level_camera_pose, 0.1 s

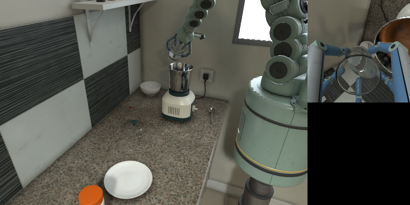R 132 355 1257, -18 73 66, -86 21 -47, 68, tips 0 -41 191, 38 -12 191, 23 32 191, -24 32 191, -38 -12 191. Camera 738, 0 48 88, 100 0 0
R533589564482573566414521453068t500500500i500500500m500500500r500500500l500500500

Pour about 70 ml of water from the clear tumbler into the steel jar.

R533590564481567572413523456053t500525493i468510490m481474490r519474490l532510490
